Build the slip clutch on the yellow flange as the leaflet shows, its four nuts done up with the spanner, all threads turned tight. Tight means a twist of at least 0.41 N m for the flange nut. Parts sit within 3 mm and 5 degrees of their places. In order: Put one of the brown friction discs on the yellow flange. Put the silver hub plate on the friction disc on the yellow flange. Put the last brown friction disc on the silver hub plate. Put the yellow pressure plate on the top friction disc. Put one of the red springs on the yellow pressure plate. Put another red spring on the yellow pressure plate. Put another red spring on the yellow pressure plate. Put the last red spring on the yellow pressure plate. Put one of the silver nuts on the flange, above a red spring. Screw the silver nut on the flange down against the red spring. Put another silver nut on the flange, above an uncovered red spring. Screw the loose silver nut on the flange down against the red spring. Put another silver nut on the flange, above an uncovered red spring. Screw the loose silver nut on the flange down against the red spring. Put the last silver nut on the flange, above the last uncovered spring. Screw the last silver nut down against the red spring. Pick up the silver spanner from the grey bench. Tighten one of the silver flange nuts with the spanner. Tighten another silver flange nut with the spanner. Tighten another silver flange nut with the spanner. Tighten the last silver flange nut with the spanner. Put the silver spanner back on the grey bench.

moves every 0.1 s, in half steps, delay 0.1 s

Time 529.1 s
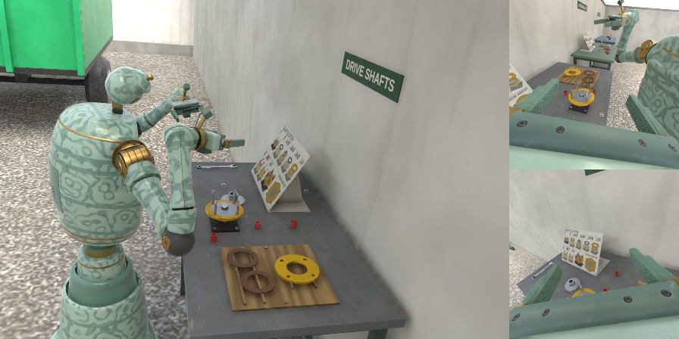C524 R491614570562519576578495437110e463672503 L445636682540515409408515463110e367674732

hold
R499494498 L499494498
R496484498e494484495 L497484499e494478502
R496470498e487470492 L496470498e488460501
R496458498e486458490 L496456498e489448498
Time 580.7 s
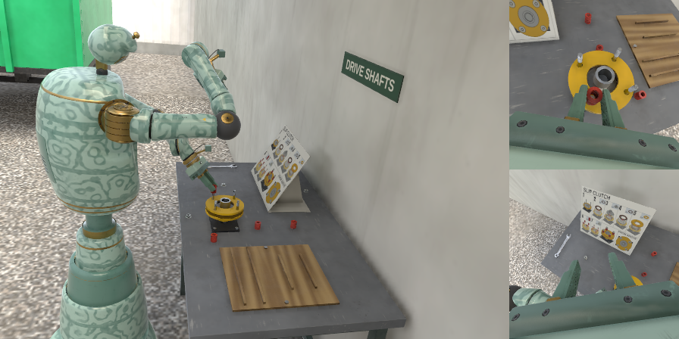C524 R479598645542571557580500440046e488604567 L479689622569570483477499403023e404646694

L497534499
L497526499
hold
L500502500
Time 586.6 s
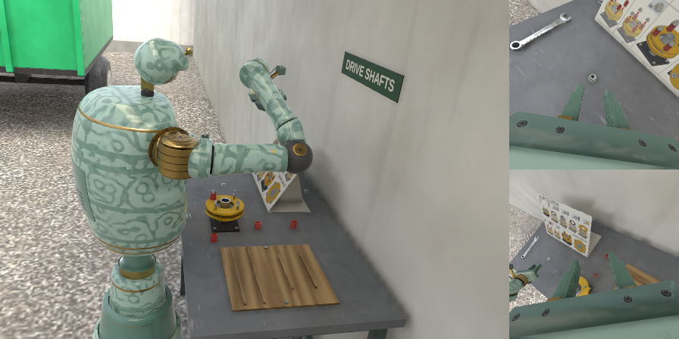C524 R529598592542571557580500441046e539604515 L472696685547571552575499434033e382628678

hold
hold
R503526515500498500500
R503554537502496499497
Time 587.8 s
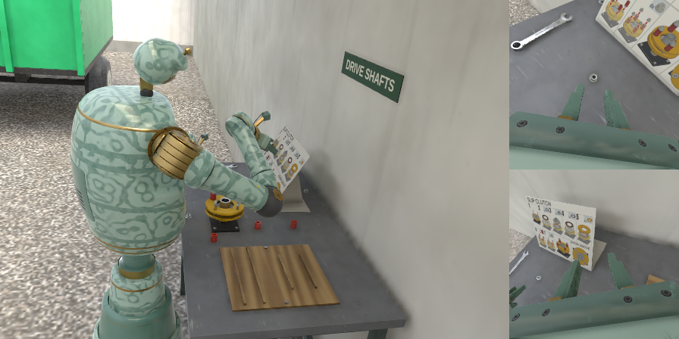C524 R529641612557555561572501431043e525646524 L472696686547571552575499434033e382628678

R489618502504490495500
R488618496495472503500
R489606491486458512500
R491592487479450515500
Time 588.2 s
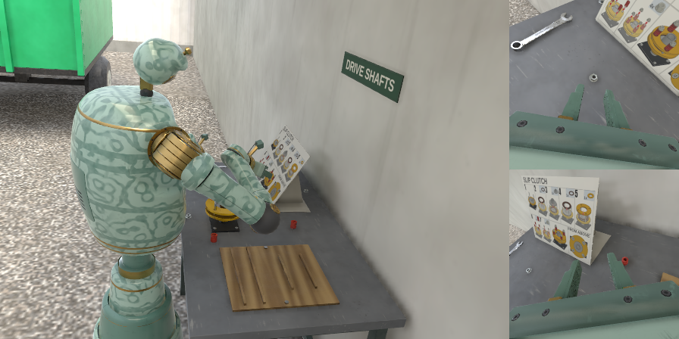C524 R526666613551554567580499440043e523653512 L472696686547571552575499433033e382628678

R495580482474448515500
R495578479471448515500
R500582476472446512500
R503586473472448509500
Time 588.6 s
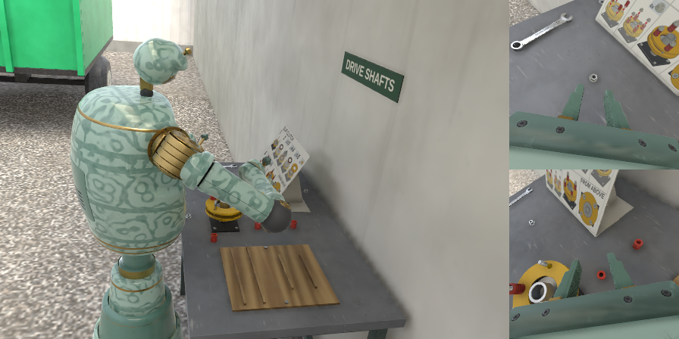C524 R525684610519570568597499474043e530645502 L472696686547571552575499433033e382628678

R507578475479458505500
R506566484487472502500
R503538493496486501500
hold
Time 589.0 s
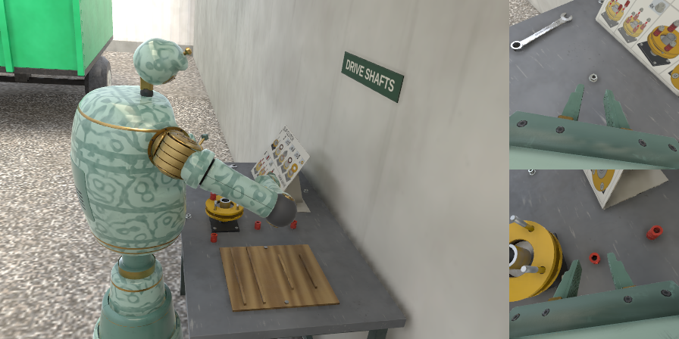C524 R526700606499579561600500501043e532639502 L472696686547571552575499433033e382628678

R501500497
hold
R500502500
R496520508
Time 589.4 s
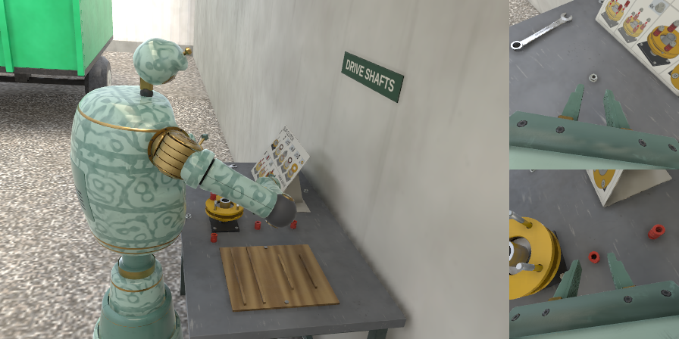C524 R527701605499579561600501501043e532640502 L472696686547571552575499433033e382628678

R493540515
R494550519
R496552519
R500544517
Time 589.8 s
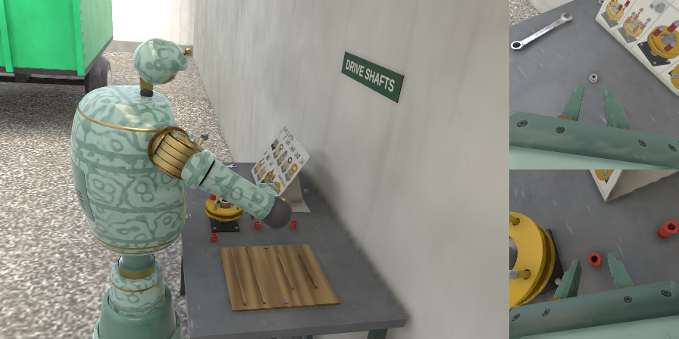C524 R525710609498579561600501502043e530644506 L472696686547571552575499434033e382628678

R500534514
R500524510
R497520507
R499512503
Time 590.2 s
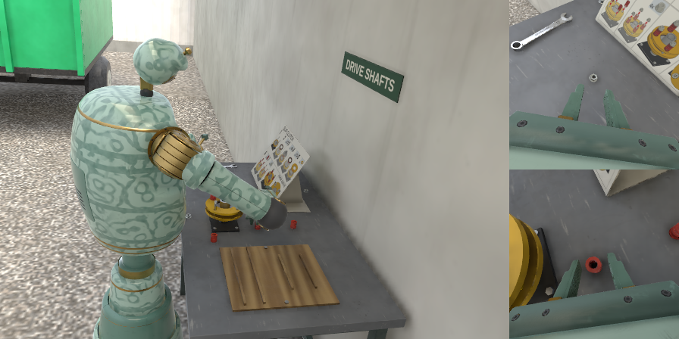C524 R526717612499579561600501501043e527648511 L472696686547571552575499433033e382628678

R499502503500500500476
R500498500
hold
hold
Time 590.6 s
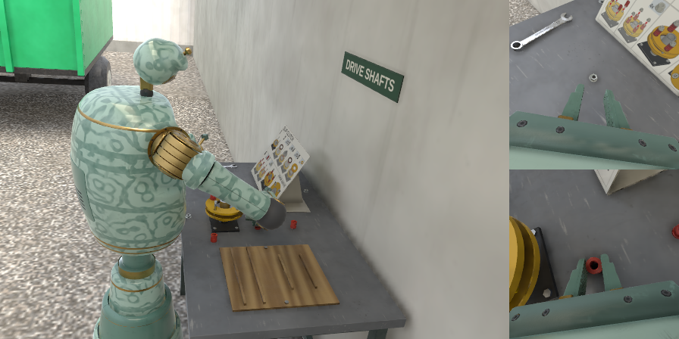C524 R525718612499579561600501501023e527648511 L472696686547571552575499433033e382628678

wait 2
R500478500
R499456498
R498440494
R499430488498502501500e514474478
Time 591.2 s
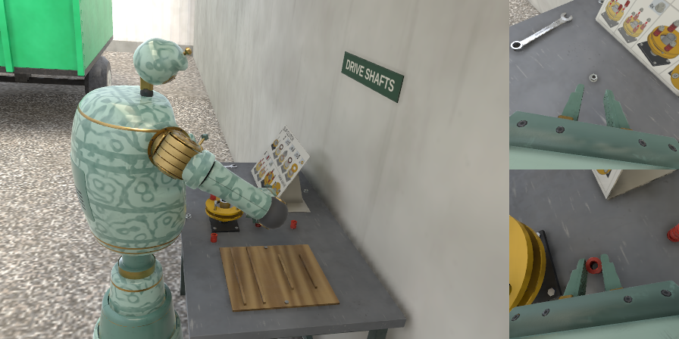C524 R525714612499579561600500501023e528646510 L472696686547571552575499433033e382628678

R492418478498504501500e517470469
R483406468499506498500
R471402464497506499500
R457406466498506501500
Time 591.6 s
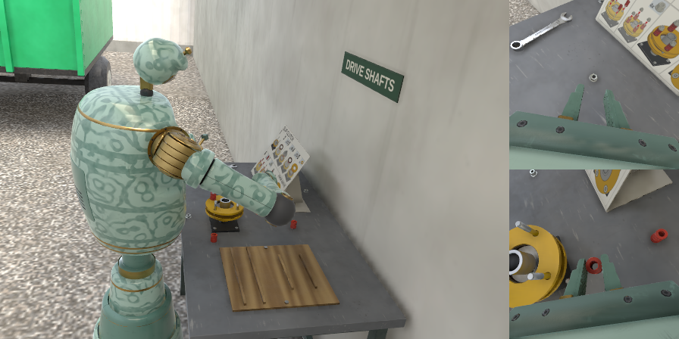C524 R524696607501580560600500498023e532639504 L472696686547571552575499433033e382628678

R442418472498510501500
R434436478500516500500
R434464489500520500500
R442488496500522500500
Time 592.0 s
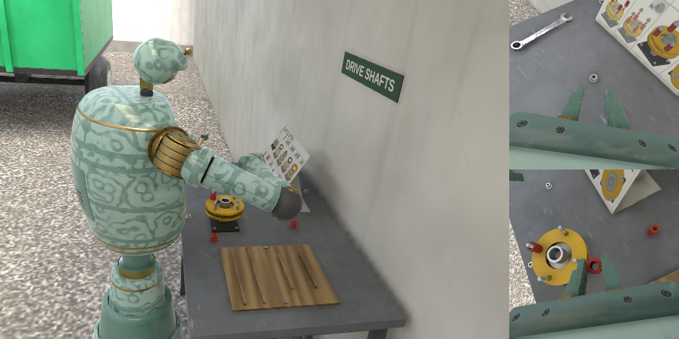C524 R512679601506580560600500490023e535633501 L472696686547571552575499434033e382628678

R457512501500518500500
R474526501502514499500
R486520500
R494506499
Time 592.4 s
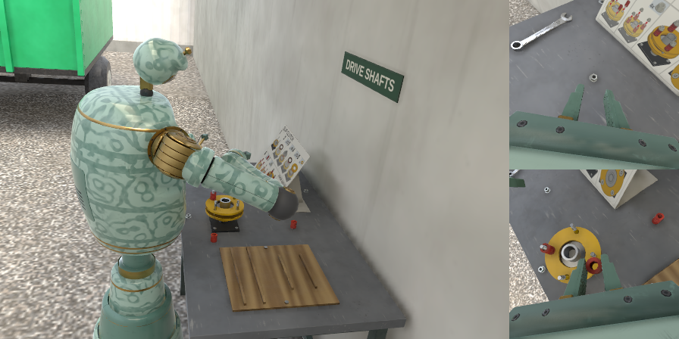C524 R503680601514580559597500477023e533637507 L472696686547571552575499434033e382628678

hold
hold
R505504518
R508508536
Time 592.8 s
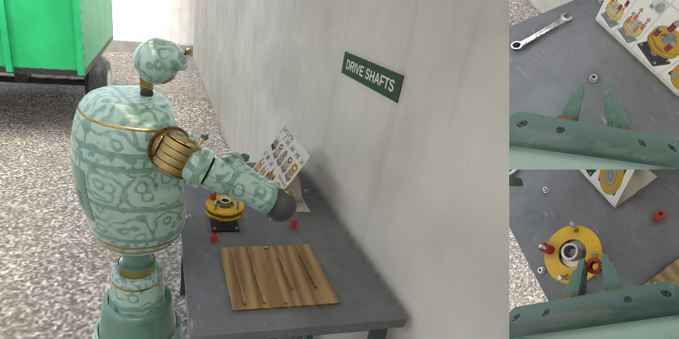C524 R503681601515580559597500476023e533638507 L472696686547571552575499433033e382628678

R508514536
R507520527
R502520513
R499518503
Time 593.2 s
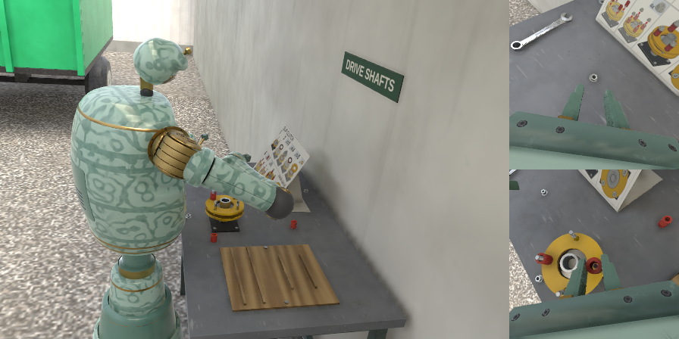C524 R504685608514580559597500476023e531640512 L472696686547571552575499434033e382628678

R500518500
R500522500
R499530498
R499538498
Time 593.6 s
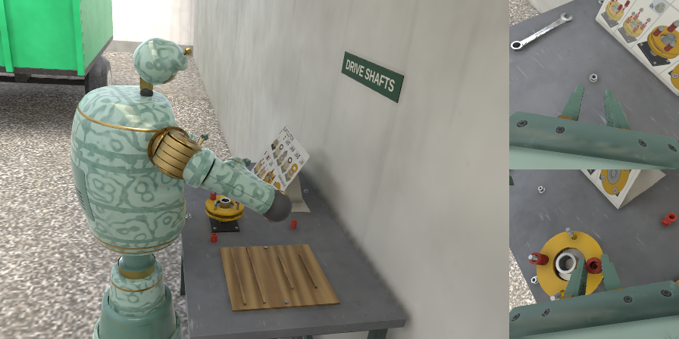C524 R504690608514580559597500476023e530642512 L472696686547571552575499433033e382628678

R500534500
R500526500
R499514498
hold
